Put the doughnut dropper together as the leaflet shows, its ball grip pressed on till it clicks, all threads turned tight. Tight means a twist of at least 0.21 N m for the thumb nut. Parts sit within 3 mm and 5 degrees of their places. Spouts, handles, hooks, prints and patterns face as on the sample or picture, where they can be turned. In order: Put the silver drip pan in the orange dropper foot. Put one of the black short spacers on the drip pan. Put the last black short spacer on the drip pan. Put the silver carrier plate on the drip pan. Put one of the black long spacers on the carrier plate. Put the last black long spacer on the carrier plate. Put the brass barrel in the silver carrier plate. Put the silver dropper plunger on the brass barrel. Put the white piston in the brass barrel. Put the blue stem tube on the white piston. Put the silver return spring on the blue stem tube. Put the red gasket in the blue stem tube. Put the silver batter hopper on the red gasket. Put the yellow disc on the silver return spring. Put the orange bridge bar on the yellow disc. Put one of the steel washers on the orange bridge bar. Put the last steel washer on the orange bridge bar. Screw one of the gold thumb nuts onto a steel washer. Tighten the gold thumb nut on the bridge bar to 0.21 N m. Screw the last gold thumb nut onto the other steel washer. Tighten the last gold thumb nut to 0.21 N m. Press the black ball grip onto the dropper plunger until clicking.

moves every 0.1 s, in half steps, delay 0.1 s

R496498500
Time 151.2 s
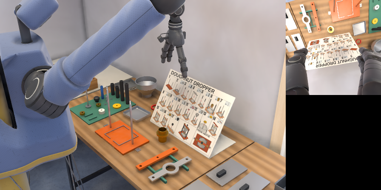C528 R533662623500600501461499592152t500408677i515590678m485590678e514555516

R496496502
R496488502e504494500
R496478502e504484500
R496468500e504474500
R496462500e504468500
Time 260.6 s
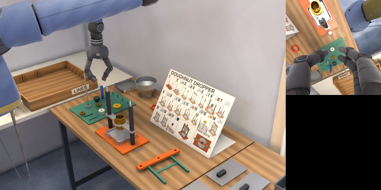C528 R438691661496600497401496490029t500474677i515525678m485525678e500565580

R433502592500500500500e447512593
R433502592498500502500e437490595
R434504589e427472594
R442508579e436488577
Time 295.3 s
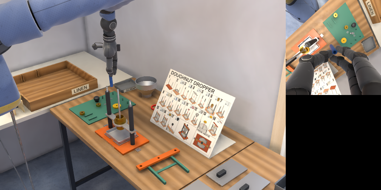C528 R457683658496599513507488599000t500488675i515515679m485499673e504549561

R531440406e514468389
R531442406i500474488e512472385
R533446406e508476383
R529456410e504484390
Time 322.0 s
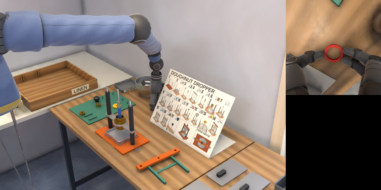C528 R513754686498600501532500595053t500461663i515537665m485537664e489608597

hold
hold
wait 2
R498502500t500505496i500495495m500495496
R498504500
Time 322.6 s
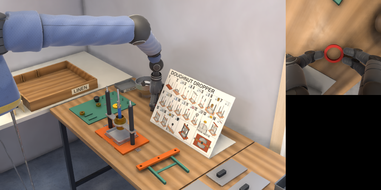C528 R513755686498600501532500595053t500462663i515537665m485537664e489609597

R496504500t500503498
R496504500t500500501i500501502m500501501
Rt500501502i500501503m500500502
Ri500500502
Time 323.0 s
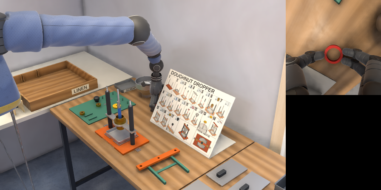C528 R513756686498600500532500595048t500464660i515534661m485534661e488610597

Rt500504499i500498499m500498499
hold
Rt500504498i500497498m500497498
hold
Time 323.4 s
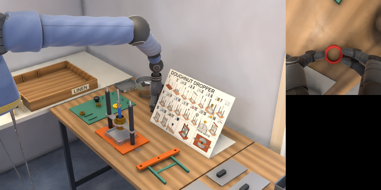C528 R513756686498600501532500595046t500465660i515533662m485533661e488610597

R496498498t500504497i500497497m500497498
R496488498
R496476498t500506498i500495499m500494499e500488504
R492456492e510470495
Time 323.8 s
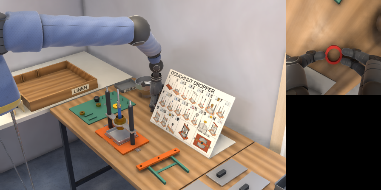C528 R513755686498600501532500595042t500467658i515532659m485532660e489609597

R481444481500496500500
R466442458500490500500
R451450434500484502500t500504499i500497499m500495498
R444458419498482502500e541458432
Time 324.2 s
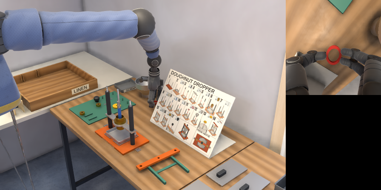C528 R509746682498600501529500596037t500470658i515529660m485530660e494600590

R445466411498478502500i500497499e537460434
R455476402498476502500m500495499e534464428
R471482395498478502500e534474420
R492494390498478500500e530478418
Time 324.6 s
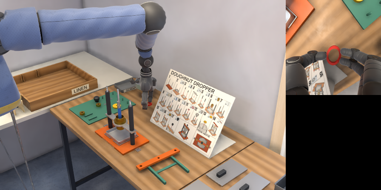C528 R498738663498600501514499599035t500471658i515528659m485529659e504590574

R510500389498478502500t500504500i500498500e528486418
R522504391498478502500e526494415
R527508393498478502500t500504499i500497500m500495498e525520397
R531506396500478500500m500494498e522534385
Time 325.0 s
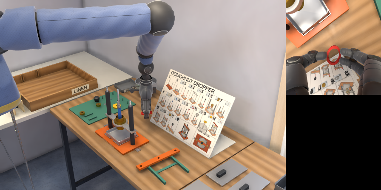C528 R499739640498600500498500600034t500471658i515527660m485528660e510586555

R531508392500480500500e516536389
R529510392498480500500
R525508395498480500500
R515510393500478500500e502518392
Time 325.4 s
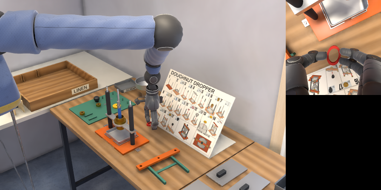C528 R506740617498600500482500598033t500472658i515526660m485527660e514590530

R504508392500480500500e498522388
R496510388498480500500
R490508390498480500500
R484508391500482500500e485514397
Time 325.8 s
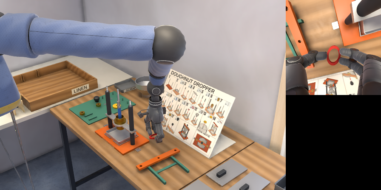C528 R508743594498600499467500594032t500472658i515526660m485527660e514592508

R483508395500482500500e480518391
R485508407500484500500e479516407
R488506425498486500500e484504431
R491502448498490500500
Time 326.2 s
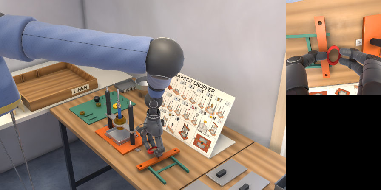C528 R505745571498600499455500589032t500472658i515526660m485527660e510595486

R492500470
R495498488500498500500
hold
hold
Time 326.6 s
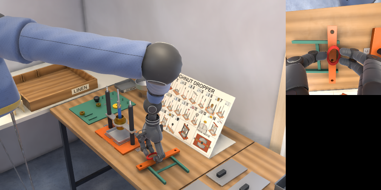C528 R504746563498600499450500587032t500472658i515526660m485527660e508595479

R498496500
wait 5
R498502498500504500500
R498506496500508500500
R498512496500508500500
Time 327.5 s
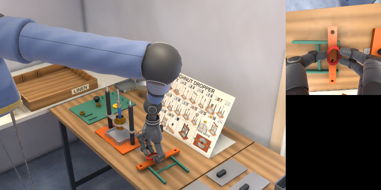C528 R504746563497600499451500587032t500472658i515526660m485527660e508595479

R498516496500506498500
R498512498
hold
hold
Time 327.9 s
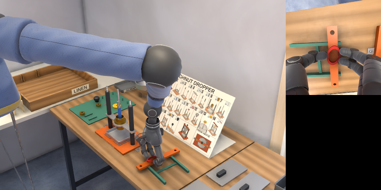C528 R504750563498600499455500589032t500472658i515526660m485526659e508596479

Rt500503500
Rt500501500i500499500m500499500
Rt500499500i500501500m500501500
Rt500498500i500502500m500502500
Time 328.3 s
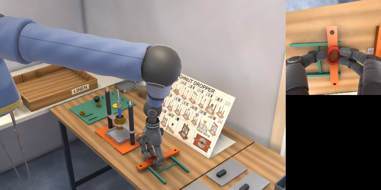C528 R504749563498600499455500589032t500472658i515526660m485526659e508596479

Rt500496500i500504500m500504500
Rt500495500i500505500m500504500
Rt500492506i500514510m500514511
Rt500489514i500514515m500516516
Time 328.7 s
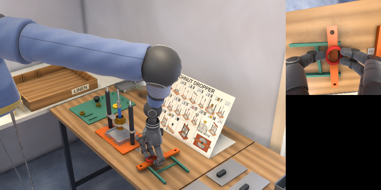C528 R504750563498600499455500589039t500468658i515529660m485530659e508597479

Rt500488514m500511513
Ri500505506m500504506
Rt500496504
hold
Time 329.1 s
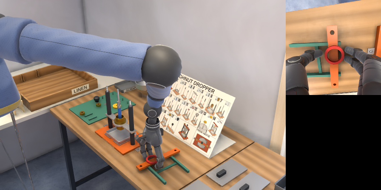C528 R504750563498600499455500589067t500455672i515544674m485545674e508597479

hold
hold
hold
hold
hold
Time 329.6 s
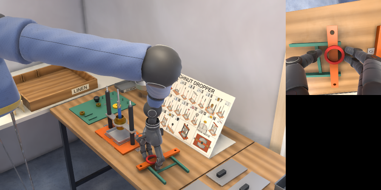C528 R504750563498600499455500589068t500454674i515544675m485545675e508597479

hold
R496496500
R496490500502500498500
R498484500504500496500
R498482498509500490500
R498484500513500483500
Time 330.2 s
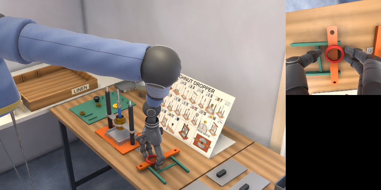C528 R504748563500600501455500589068t500454674i515544675m485545675e507596477

R496484498519500475500e477500441
R496486500523500471500e472502427
R498488500524500469500e468506426
R498488500525500471500
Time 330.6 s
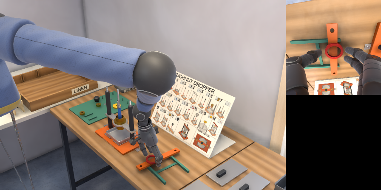C528 R505745563518597514454496589068t500454674i515544675m485545675e503596466

R498488502523500473500e462520428
R496492500521500477500e460526430
R498494498515500483500
R498494498509500490500
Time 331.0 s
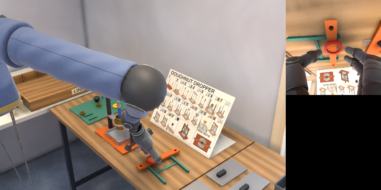C528 R505744563535590527454492588068t500454674i515544675m485545675e496599453

R498496502506500494500
hold
hold
hold
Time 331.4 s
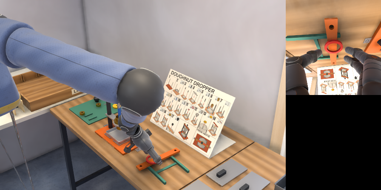C528 R505743563538588529453491588068t500454674i515544675m485545675e494600450

hold
hold
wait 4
R494504502
R494510502
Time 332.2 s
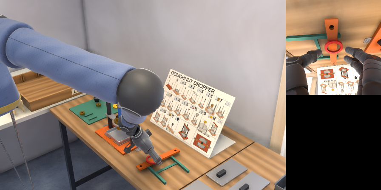C528 R505743563538587530453491588068t500454674i515544675m485545675e494600449

R496512502
R496510500
hold
R496500500
